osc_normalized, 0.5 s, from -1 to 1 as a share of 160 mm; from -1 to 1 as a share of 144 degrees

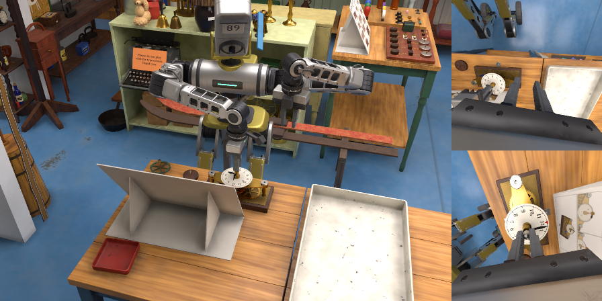R 424 93 139, 0 0 -100, 100 -9 0, 13. L 330 250 273, 0 0 -100, 26 96 0, 28. Base. Camera 1556 278 1049, -79 -16 -59, -19 98 0

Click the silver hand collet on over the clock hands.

[0.001, 0.001, -0.082, 0.000, 0.000, 0.000, 1.00, 0.000, 0.000, 0.000, 0.000, 0.000, 0.000, 0.50, 0.000, 0.000, 0.000]
